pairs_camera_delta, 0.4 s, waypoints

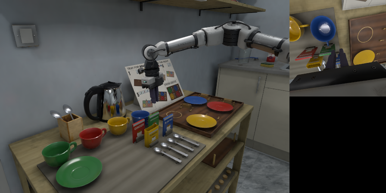R 49 16 884, 12 93 35, 61 -34 71, 13. Base. Camera 461, -1 -94 -34

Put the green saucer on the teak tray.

position x=-51 y=+3 z=-43 rotation rx=+3.2 ry=-29.9 rz=-0.8
